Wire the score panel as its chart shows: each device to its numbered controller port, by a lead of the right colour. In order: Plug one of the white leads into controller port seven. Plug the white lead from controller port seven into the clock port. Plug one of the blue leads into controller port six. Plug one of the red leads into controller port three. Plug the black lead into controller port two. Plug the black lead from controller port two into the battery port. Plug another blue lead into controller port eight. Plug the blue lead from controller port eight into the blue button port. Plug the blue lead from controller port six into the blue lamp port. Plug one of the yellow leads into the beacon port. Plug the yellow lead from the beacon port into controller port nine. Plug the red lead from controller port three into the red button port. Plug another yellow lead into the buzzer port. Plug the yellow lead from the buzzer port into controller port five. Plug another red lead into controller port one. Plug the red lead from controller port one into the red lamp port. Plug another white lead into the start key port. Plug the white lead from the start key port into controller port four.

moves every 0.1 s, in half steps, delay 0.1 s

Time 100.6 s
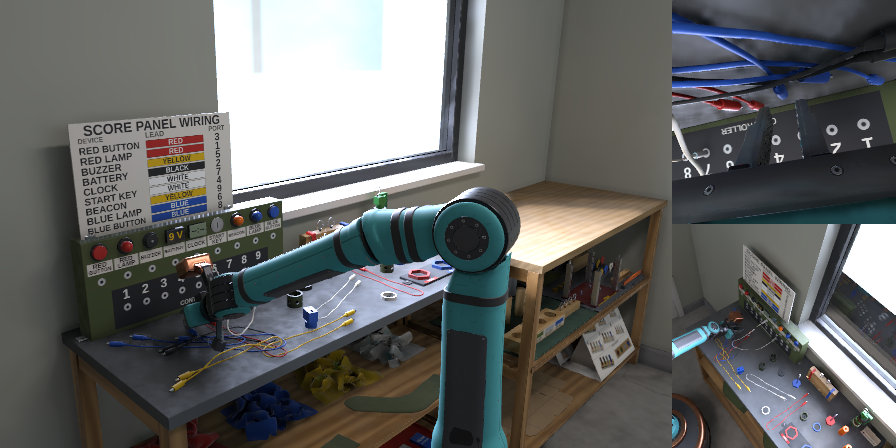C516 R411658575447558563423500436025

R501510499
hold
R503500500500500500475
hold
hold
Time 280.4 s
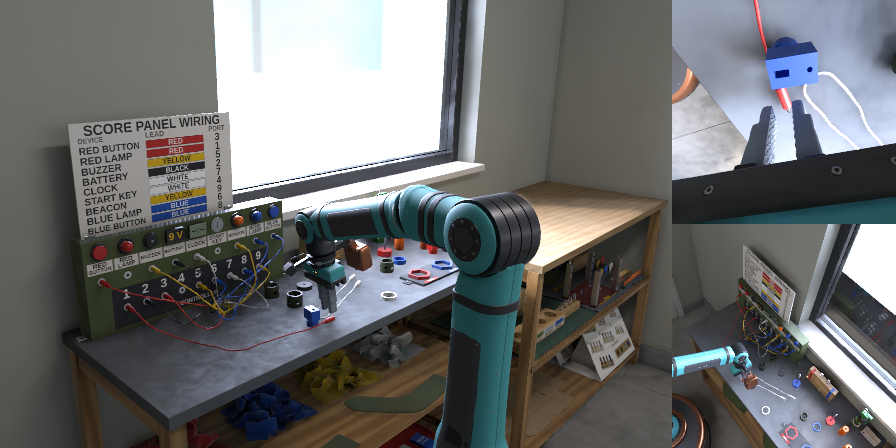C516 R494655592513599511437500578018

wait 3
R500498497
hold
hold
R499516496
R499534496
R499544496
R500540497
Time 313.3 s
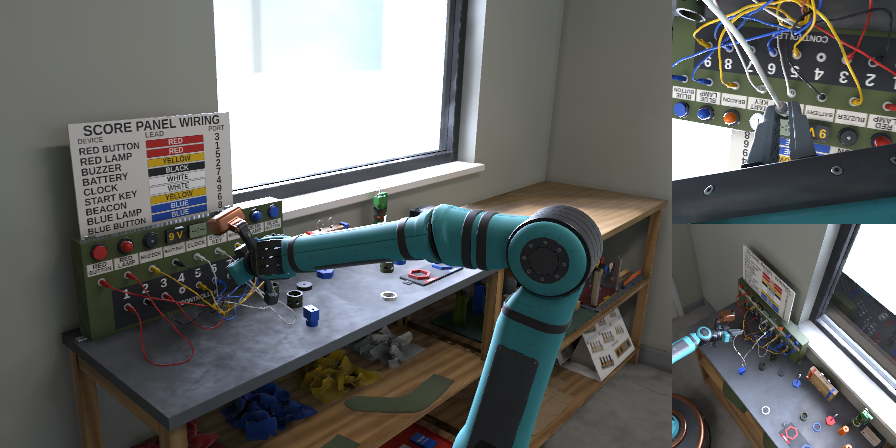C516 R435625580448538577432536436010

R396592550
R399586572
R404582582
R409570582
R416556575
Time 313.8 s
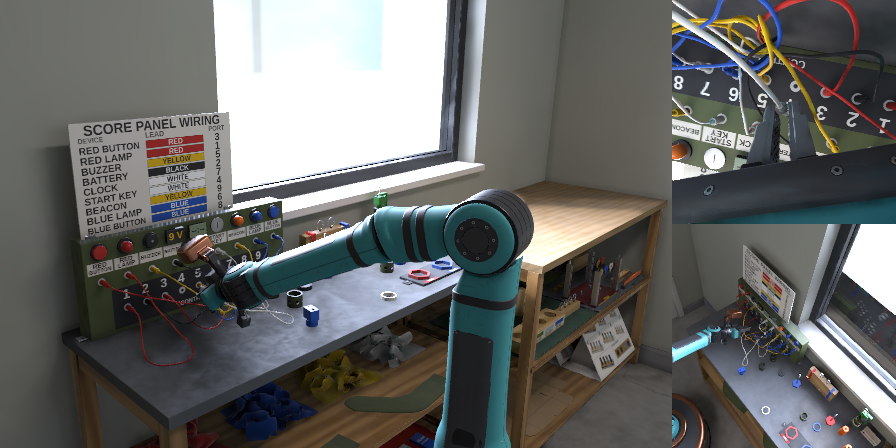C516 R415643591445536575436540434010

R434538559
R453522540
R472510523
hold
hold
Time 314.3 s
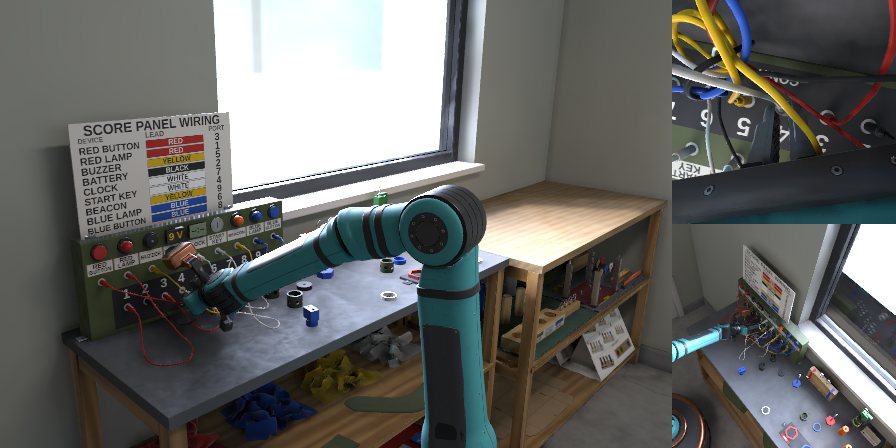C516 R405649600445536575436540434010

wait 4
R503496500
R504496501
hold
hold
hold
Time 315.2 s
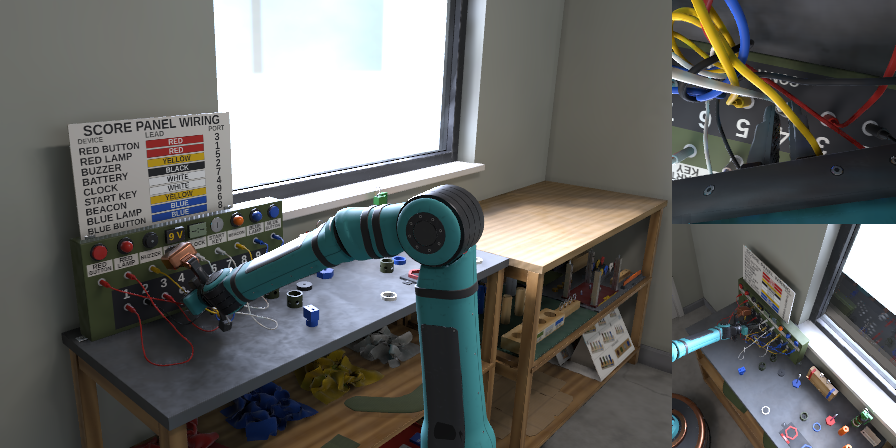C516 R405649600445536575436540434010

hold
R494498506
R489498511
R485498516
R485496516
R487486507
R490480502
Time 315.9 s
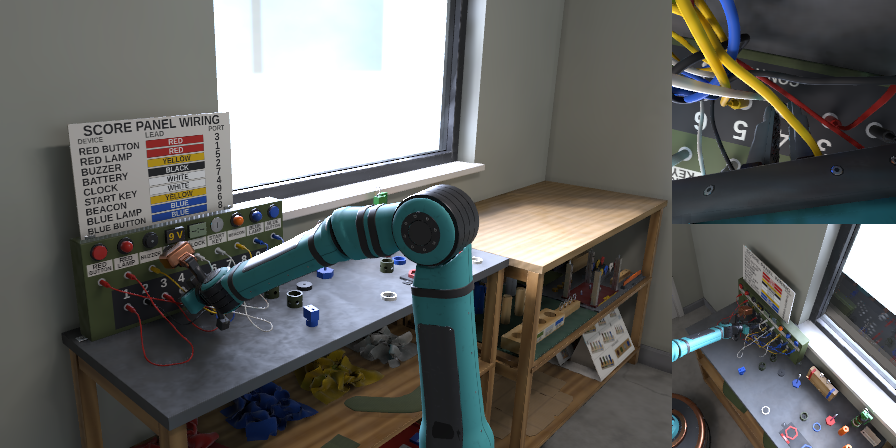C516 R403649602445536575436540434010

R491476497
R493480499
R493490504
R492498511
R489500514
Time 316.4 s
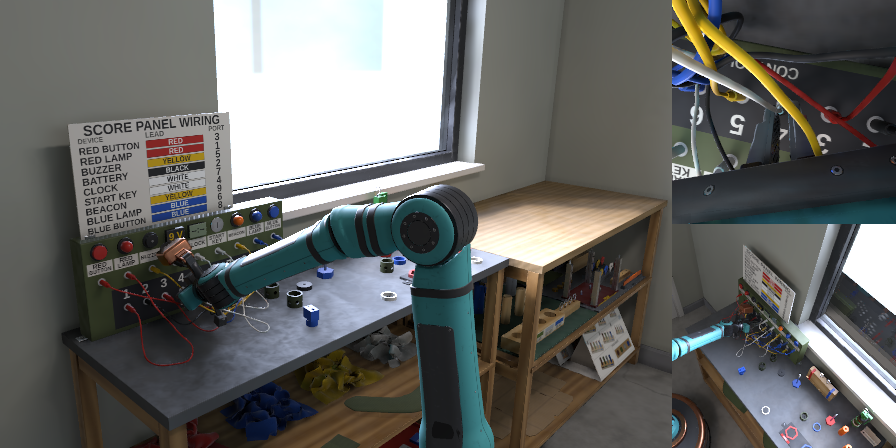C516 R402647602445537575437540434010

R488500516
R489500514
hold
R500498503
R503498500
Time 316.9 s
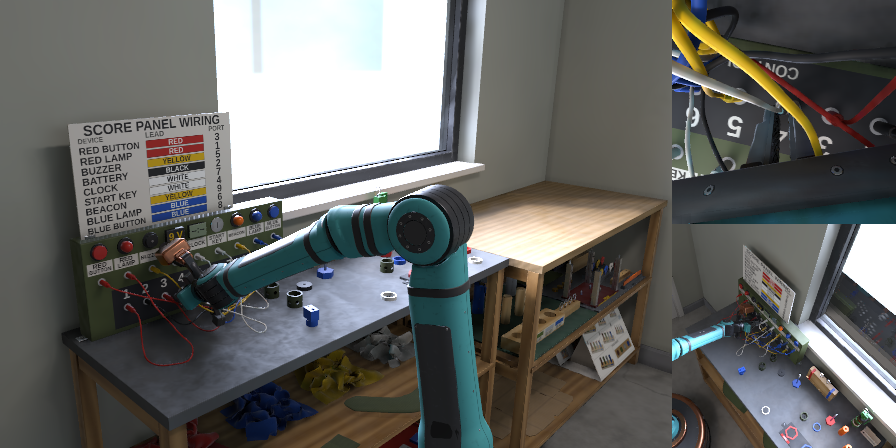C516 R401647603445536575437541434010

R504498499
hold
hold
hold
R504498499500502500500
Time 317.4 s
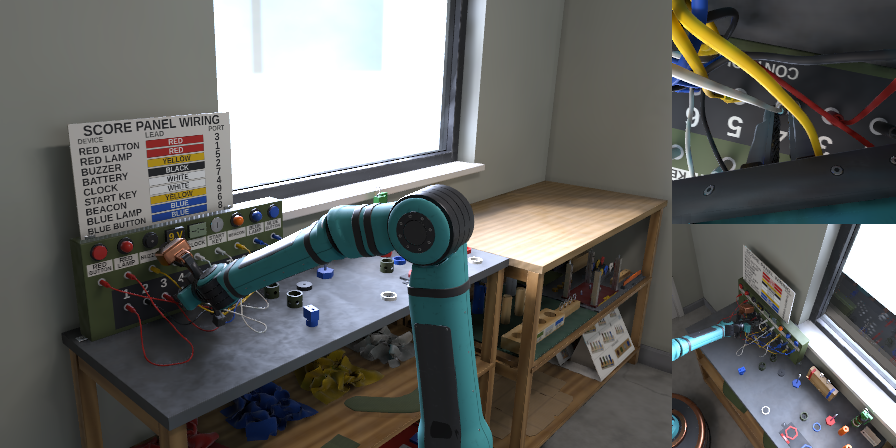C516 R401647603445535575437540434010

R504498499500502500515
hold
hold
hold
hold
hold
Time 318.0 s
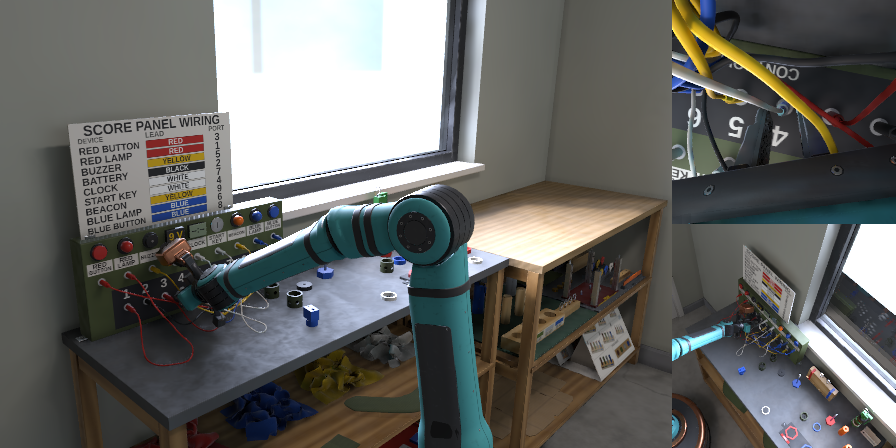C516 R401647603445536576436540435025

R518492484
R539486465
R567474440
R588462421
R600448408496500501500
R603438405489502503500
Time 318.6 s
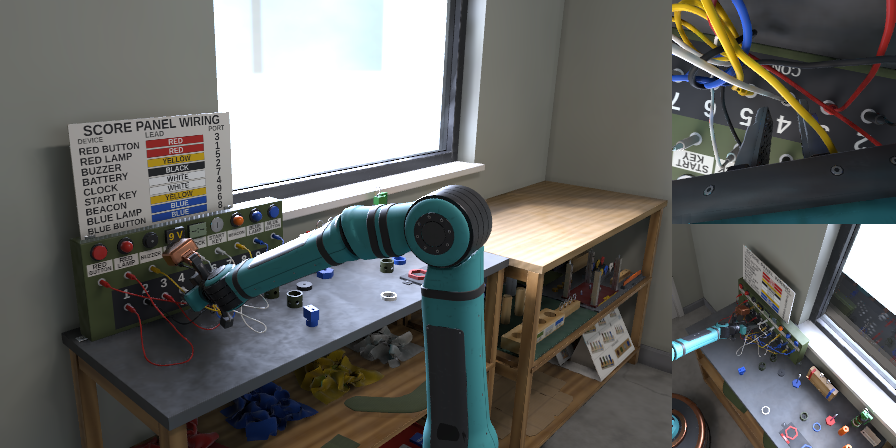C516 R408645596445535576436540435025

R598430408482502505500
R586426414476504507500
R574426421472504509500
R564424428468504510500
R558420431463504512500
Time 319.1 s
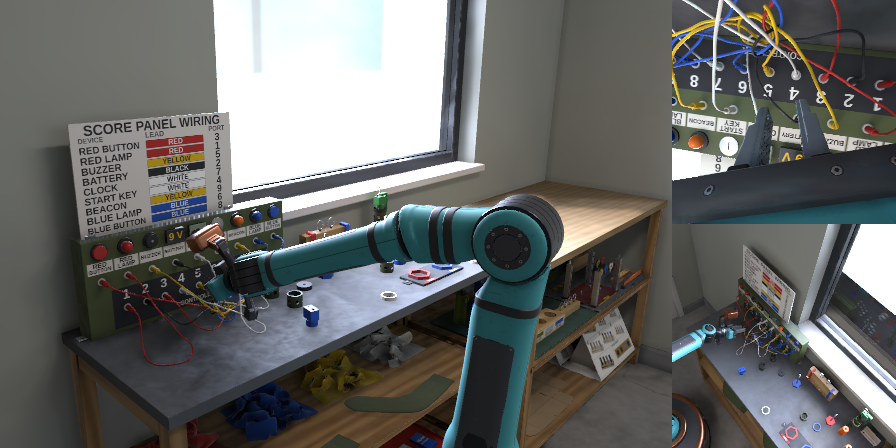C516 R427631579445542572433530432025

R556418434461504512500
R553418434459502513500
R547422437462500513500
R536438449468498510500
R526452461476498507500
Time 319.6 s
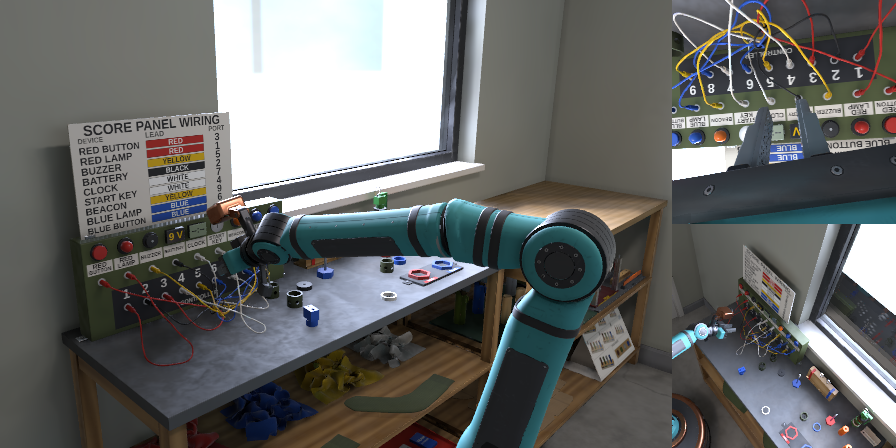C516 R436618568443553563430510429025

hold
R508484489
hold
hold
hold
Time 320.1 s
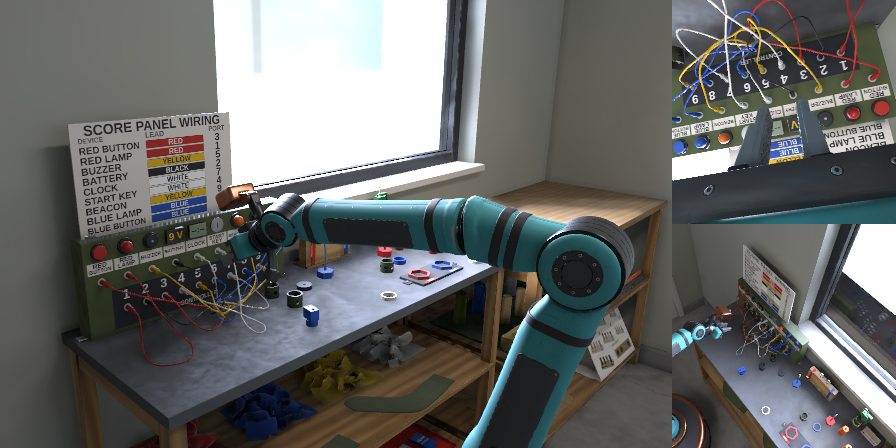C516 R439612564441557557430500428025

hold
hold
hold
hold
hold
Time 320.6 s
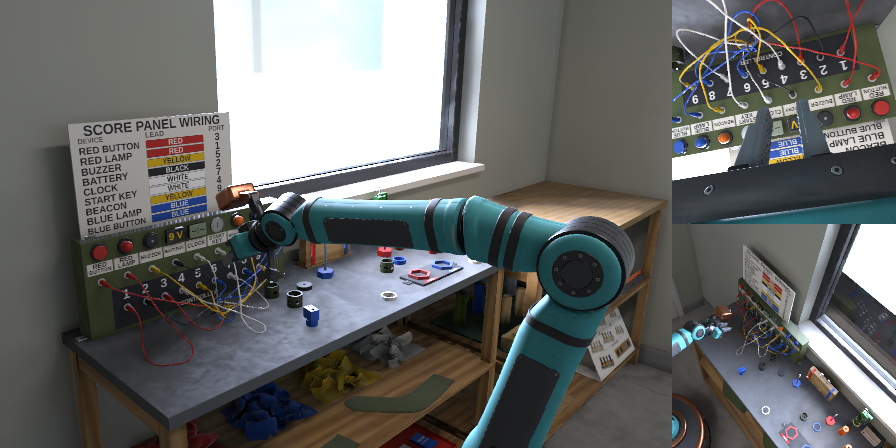C516 R439612563441557557430500428025

hold
hold
hold
hold
hold
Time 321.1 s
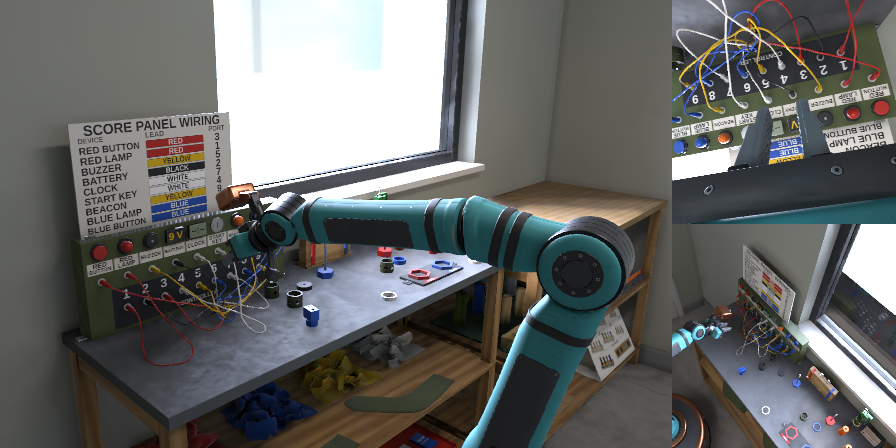C516 R439612563441557557430500428025

done
